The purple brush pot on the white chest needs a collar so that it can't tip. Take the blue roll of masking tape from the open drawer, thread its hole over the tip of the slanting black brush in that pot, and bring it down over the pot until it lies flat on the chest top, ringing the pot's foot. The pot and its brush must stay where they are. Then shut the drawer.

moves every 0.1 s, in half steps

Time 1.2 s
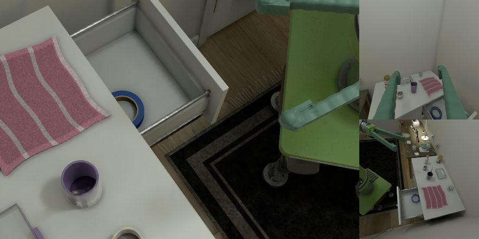C567 R542635328404524487482481597140e648536387

R500500500500500500487
R498504503497506498500
R495510509492514498500
R490518513487524495500
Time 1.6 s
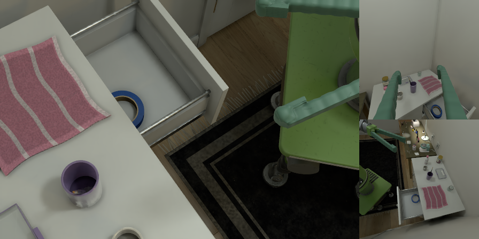C567 R541636329403525493489485598130e647536385

R485524519482536492500
R484530523475544491500
R486534524474548490500
R485534526474548490500
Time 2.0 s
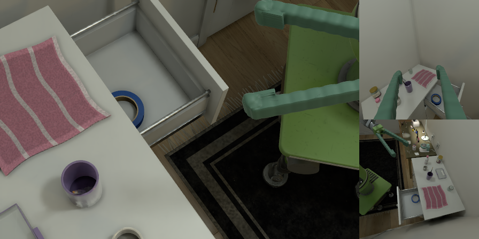C567 R538643334408533520522503598127e643541375

R484534525474548490500
R483534527475550491500
R485534526474550492500
R485534526473548494500
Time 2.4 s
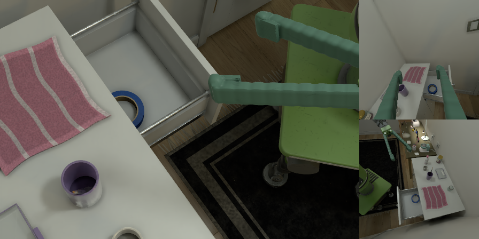C567 R534650340423545544557519580127e635547366

R485534526475548495500
R485534526477550496500
R484534523476550498500
R486534524475550500500
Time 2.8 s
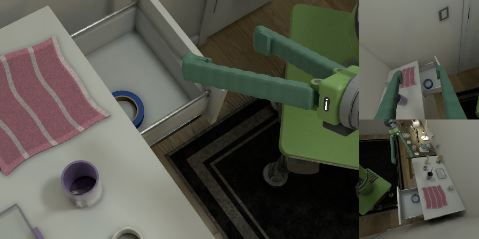C567 R531658346445557561583529548127e625554360

R486532524477550501500
R485532522478550499500
R485534522478550499500
R486534524478550502500
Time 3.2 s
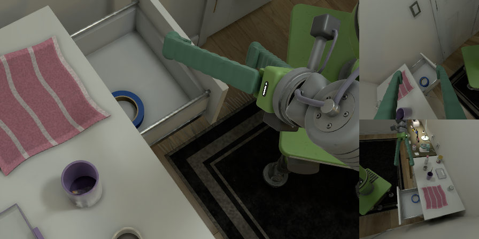C567 R528665351471568567594533507127e612562358

R486534524480552503500
R487532523482552504500
R485534522482552504500
R485534522482552504500
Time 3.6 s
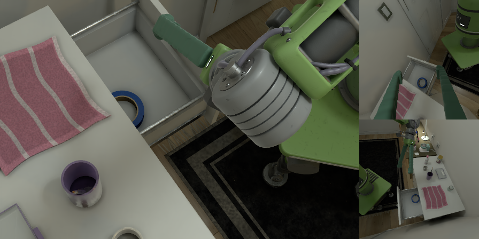C567 R525673355496578563587534465127e599571359

R485532522483552502500
R485532522483552502500
R485532522485552503500
R486532520485554503500
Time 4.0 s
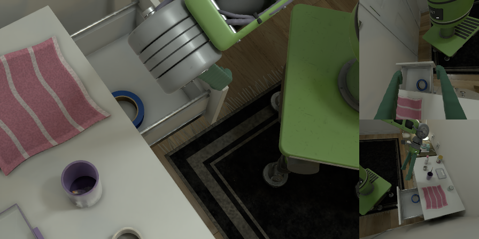C567 R522680360518585550565528429127e587580365

R485532519485554503500
R484532521485554503500
R486532520486554504500
R486532520487554502500
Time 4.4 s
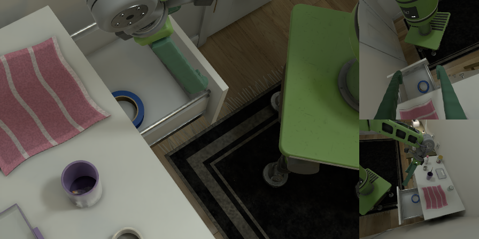C567 R519687364533589530529520407127e578587375

R483532518486554501500
R482534520487554499500
R484530521488554500500
R486530517488554500500
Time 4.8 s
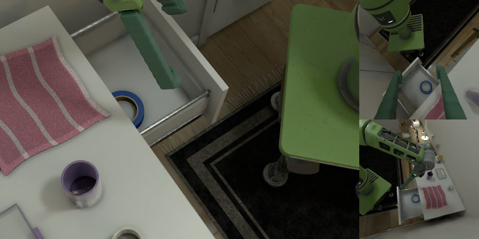C567 R515694369541591506488511401127e571592386

R485530519487554499500
R482532520487554499500
R482530520487554499500
R483530518487554499500
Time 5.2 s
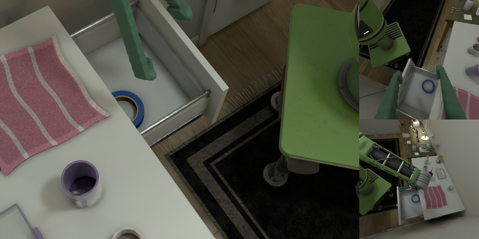C567 R511701373539590480449503414127e568592399

R482530520488556498500
R482530520488554498500
R482530520486554497500
R482530520486554497500
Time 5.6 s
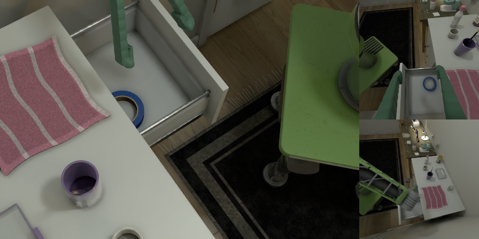C567 R507707377528585456418498442127e568590411

R479532520486554497500
R480532519486554497500
R482532520484554496500
R480542519484554496500
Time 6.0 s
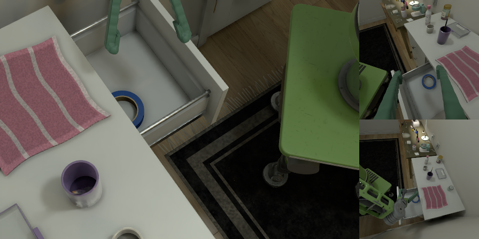C567 R503715381509578439402496480127e569589422

R478554515485552494500
R477572508487548495500
R479590500490540497500
R484600491494526499500
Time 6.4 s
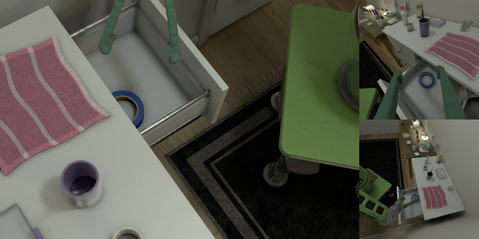C567 R498732382491572432401500513127e567596428

R487602481497512501500
R489600478
R491596479502502501500
R492578482
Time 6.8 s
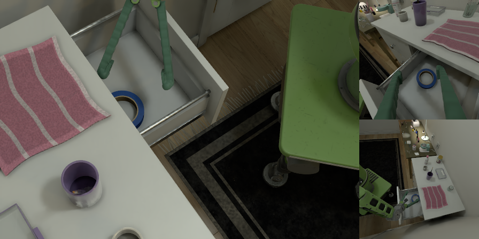C567 R496753378490572431401501516127e561613427

R494554485
R498530492
hold
hold
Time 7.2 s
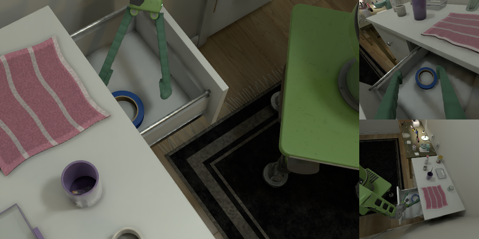C567 R496759376489572432401500517127e560620426

hold
R500500500
R498504499
R495514497
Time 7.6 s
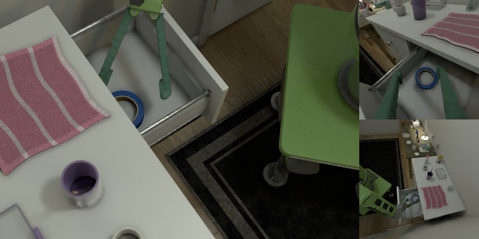C567 R495760376489572432401500517127e560620426

R490530494
R483548490
R480560486
R480560486
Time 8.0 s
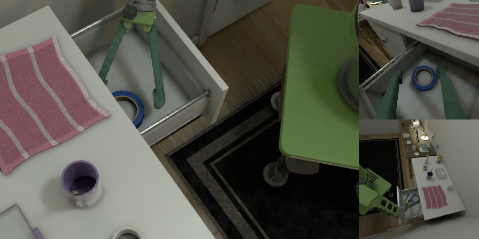C567 R492771374490572432401501516127e558632424

R481556489
R484548491
R487540490
R491532492
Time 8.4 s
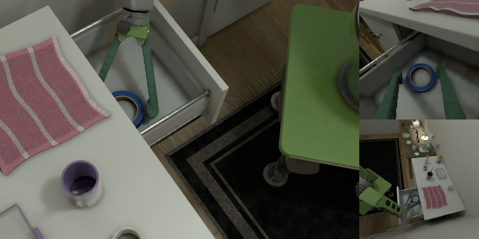C567 R489780372489572432401501516127e558645423

R493526496
R496514500
hold
hold
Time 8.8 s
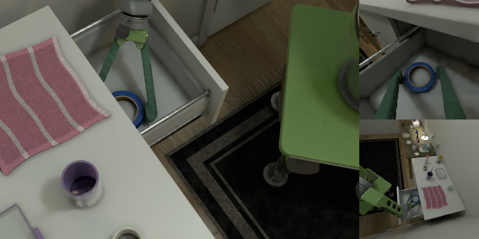C567 R488783371489572432401500517127e559649422

R500500500500500500477
R498502499
hold
R500502500
hold
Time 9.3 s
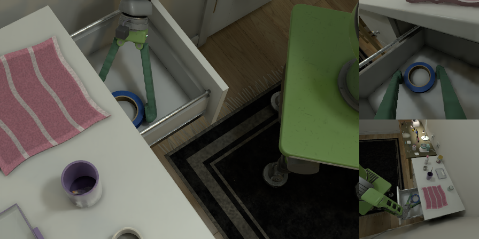C567 R488783371489572432401500516127e559650422

hold
hold
hold
hold
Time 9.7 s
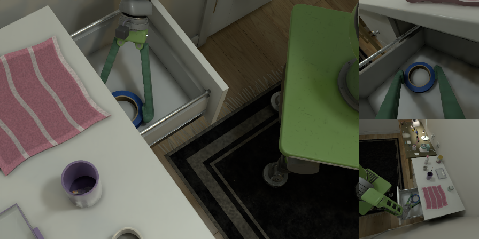C567 R488783371489572432401500516112e559650422

hold
hold
hold
hold
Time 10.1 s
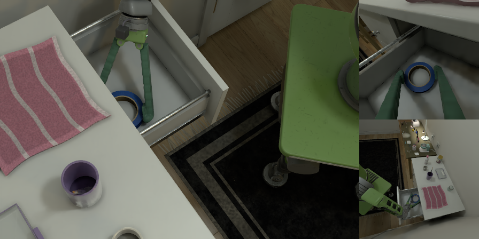C567 R488783371489572432401500516111e559650422

hold
R505482503
R509464508
R514448512
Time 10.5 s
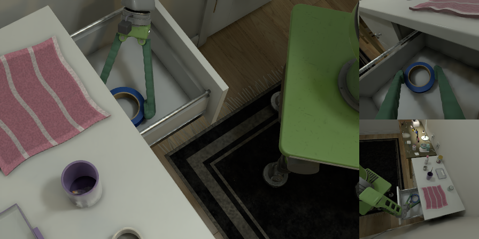C567 R489778373488572432401500517111e558644423

R520438514
R527422517
R532408520
R530400519
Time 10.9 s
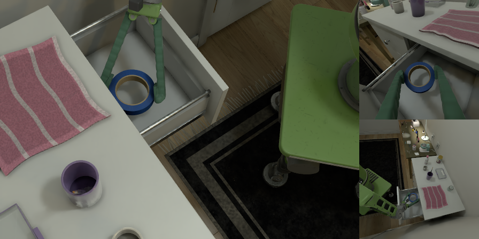C567 R495761377487572432402499518111e559624425

R523396516499500497500
R515394511
R509392505498500499500
R502392497498500499500
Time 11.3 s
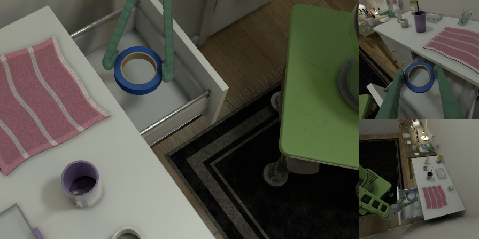C567 R498737379486572432402499519111e564602427

R497392489498502499500
R492398473499502497500
R485406457501504498500
R479418440500506500500
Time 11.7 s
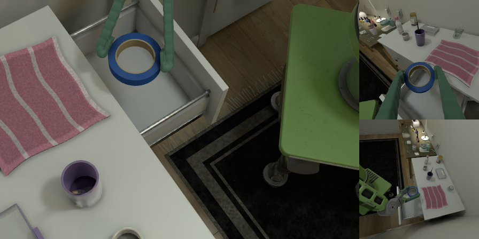C567 R495716372485573433403500522111e571585422

R478426425497506501500
R475436417497508501500
R473442414500508500500
R473444414500508500500
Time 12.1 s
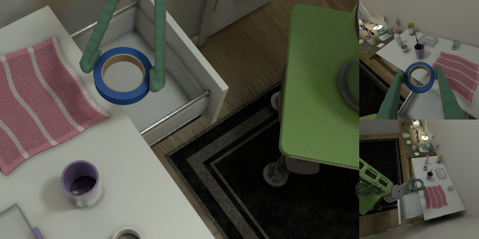C567 R490702353481573434404500528111e576577411

R471444413499508502500
R471444413497508501500
R471446413497508501500
R470452410499508502500
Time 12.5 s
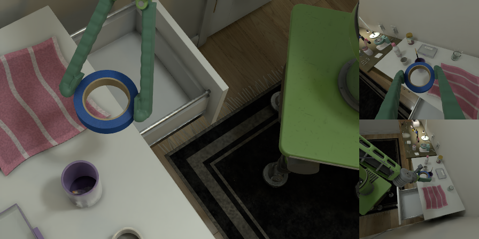C567 R484690334477572435406500533111e579573401

R471460405499510502500
R470472403499510502500
R468484402499510502500
R470494403499510502500
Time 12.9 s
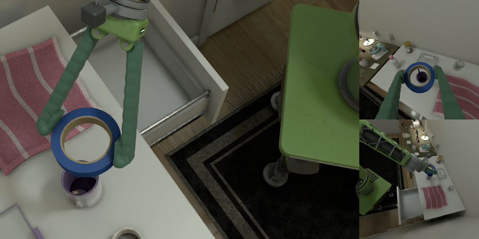C567 R477685312473573437408500540111e580576389

R473500409497510501500
R478502433497508501500
R483502456
R493500480499502502500
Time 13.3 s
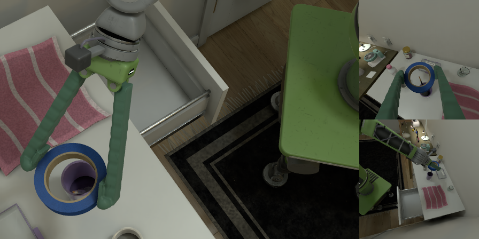C567 R473685299470572438410500544111e579582381

hold
R500500500
hold
R500504500
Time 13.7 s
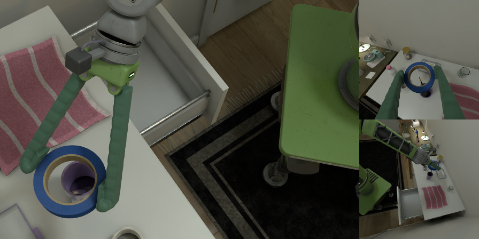C567 R473685298469572438410500544111e579582380

R500514504
R500530509
R498544512
R498550515
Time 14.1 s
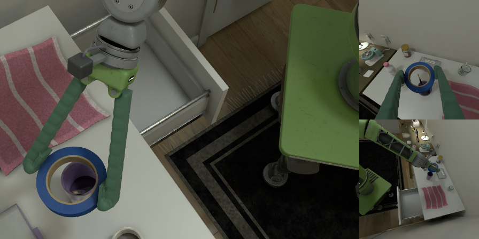C567 R473693300469572438410500544111e577584381

R500546516
R500542516
R499538518
R499540518
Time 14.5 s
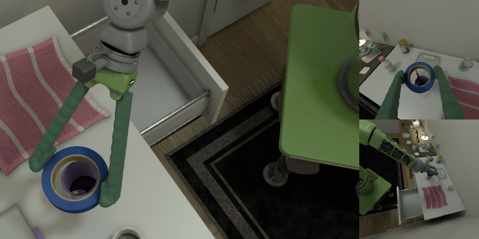C567 R473702304469572438410500544111e574589382

R500534516
R502526513
R502516508
hold
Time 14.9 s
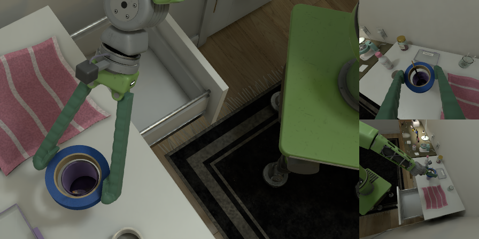C567 R473707306469572438410500544111e573591383

hold
hold
hold
R500504504
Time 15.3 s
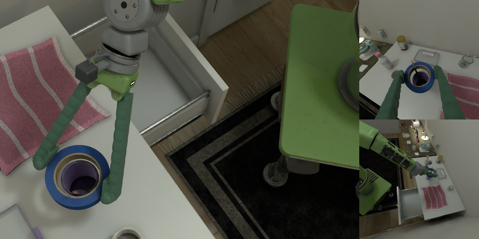C567 R473707306469572438410500544111e572591382

R500510509
R500518509
R500522504
R499528502
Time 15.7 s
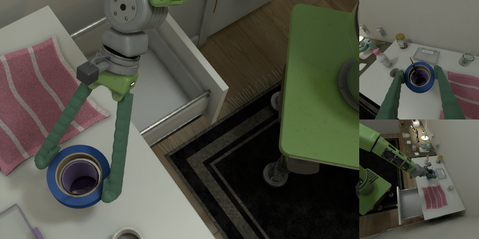C567 R473712308469572438410500544111e571593383

R500534500
R500544500
R502550501
R502554501
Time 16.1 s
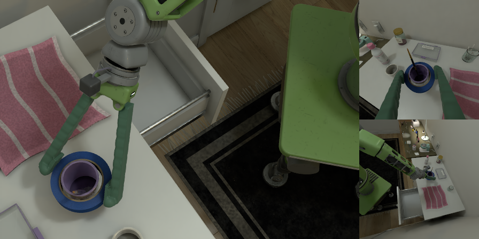C567 R473722308470572438410500544111e569599382

R500552500
R500546500
R499538502
R499528502
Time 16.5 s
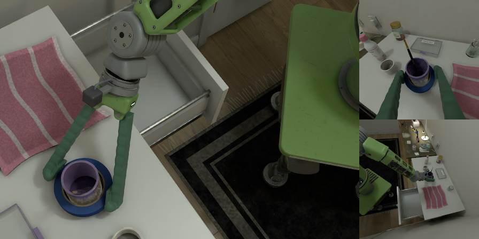C567 R473731308470572438410500544111e567607381

R500520500
R500510500
hold
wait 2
R500500500500500500521
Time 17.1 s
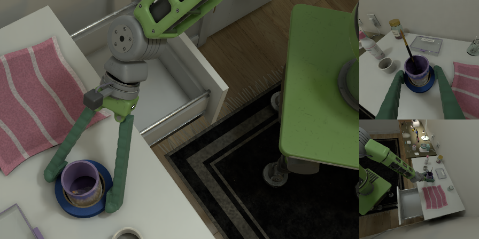C567 R473733308469572438410500544111e566609381

hold
hold
hold
hold
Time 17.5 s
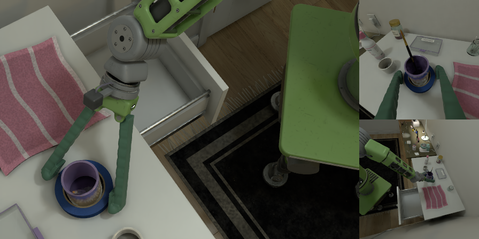C567 R473733308469572438410500544128e566609381

hold
hold
hold
R503492504
R508476514
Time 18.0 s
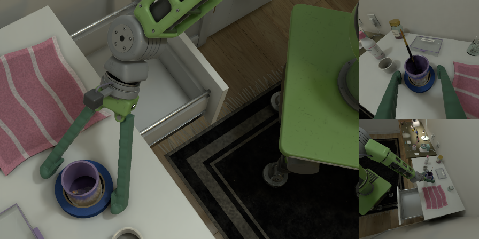C567 R473733308469572438410500544133e566608381

R511460525
R515450531
R520442539
R526430547
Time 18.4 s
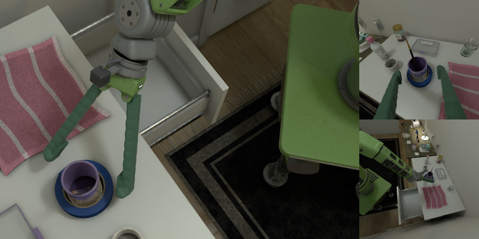C567 R476722315469572438411500545133e569596386

R537436560501502498460
R551460572501508498460
R561488578501510498460
R567508581499512497500
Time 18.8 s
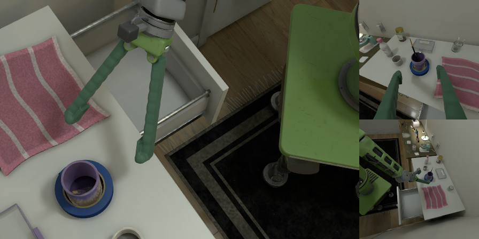C567 R487713330465572440413499549126e576580393

R568518582499514497460
R569522580501514498460
R569522580501514498460
R568522582501516498460
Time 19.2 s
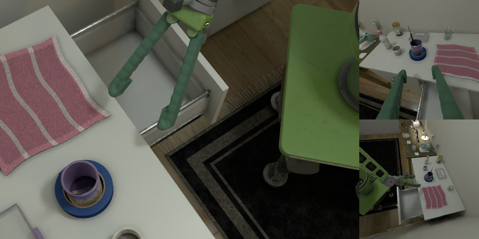C567 R502717348459571444419500559091e580572401

R568522582501516498460
R569520580501514498460
R568520582501514498460
R568520582501514498460
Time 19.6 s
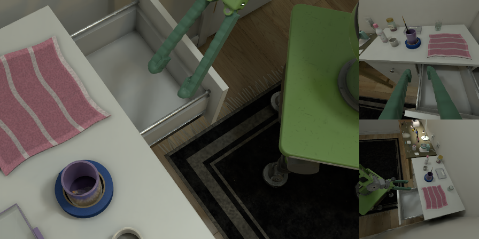C567 R517721367452571449427500568055e582569410

R568522580501514498460
R568522580501516498460
R567524581501516498463
R566528583501514498500
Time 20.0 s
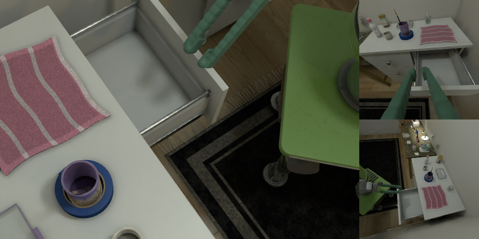C567 R532726384447571455436500576019e582570421

R557542578501512498500
R544564568501510498500
R529582555501508498500
R511596541
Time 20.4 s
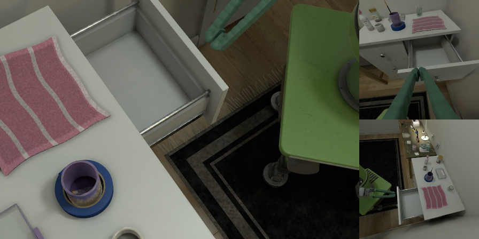C567 R542739400444572459442501581000e575584437

R500598532502502501500
R495596525
R486578513
R475554495
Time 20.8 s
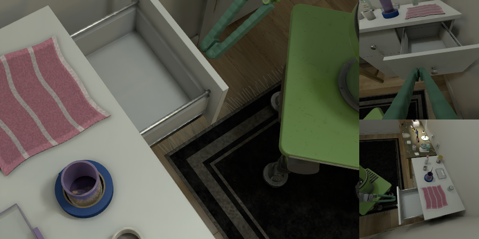C567 R541759405443571459442500581000e568606446

R463532479
R456516468
R446508461
R431504452
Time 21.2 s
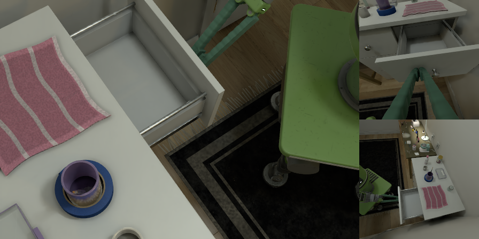C567 R531763399443572460442500582000e564609436

R423502445
R423500445
R423500445
R423500445
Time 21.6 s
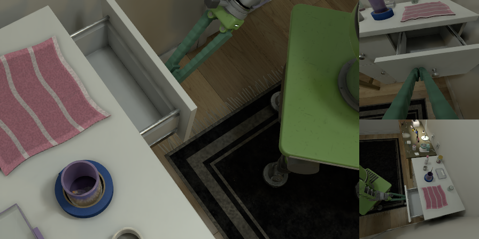C567 R515764387443572460442500582000e562608420

R425498446
R426498449
R426498449
R426498449
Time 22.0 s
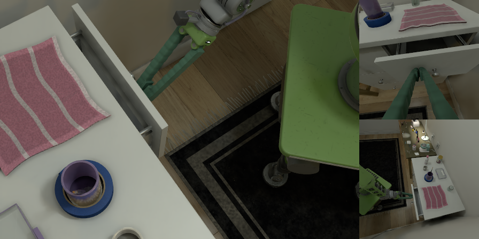C567 R499764376444573460442500582000e561609409

R438498456
R454498467
R469498478
R473498483
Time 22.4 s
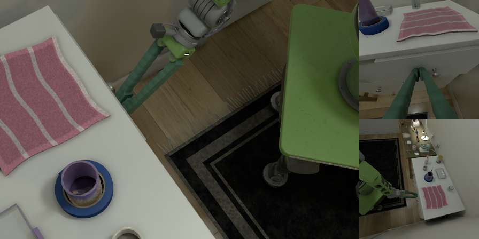C567 R488764369444572460442500582000e561611404

R475498484
R480500486
R487502490
hold
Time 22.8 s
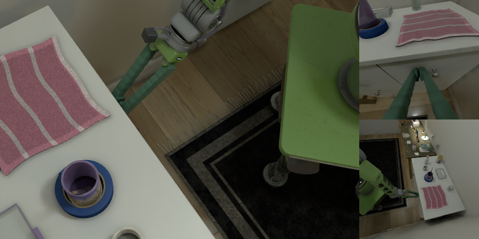C567 R485764366443572460442500582000e561612402

hold
R507498504
R523492516500500500540
R548480534501500498540
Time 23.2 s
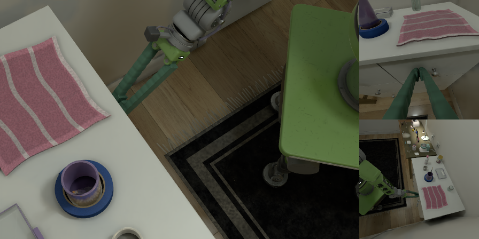C567 R487763367443572460442500582000e561611403

R561464546500500500540
R567450547498500499540
R567440547498500499540
R564438545500500500540
